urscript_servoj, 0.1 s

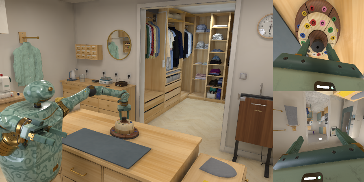R joints 53 141 -21 144 81 -22 58, 400 -354 1297, 96 6 -29, -12 97 -21, 110. L joints -36 114 14 56 -82 89 70, 428 671 1000, 0 1 -100, 84 54 1, 56. Torso joints 313. Base. Camera 829 -1056 1671, -16 96 -23, 99 17 1
servoj([0.9210, 2.4539, -0.3668, 2.5051, 1.4085, -0.3754, 1.0156]) # right
rq_move(0) # right
servoj([-0.6357, 1.9962, 0.2476, 0.9731, -1.4397, 1.5450, 1.2248]) # left
rq_move(126) # left
set_torso([0.313])
set_base([0.000, 0.000, 0.0000])

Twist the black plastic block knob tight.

servoj([0.9227, 2.4549, -0.3684, 2.5057, 1.4099, -0.3738, 1.0135]) # right
servoj([-0.6124, 2.0031, 0.2119, 0.9869, -1.4194, 1.5255, 1.7141]) # left
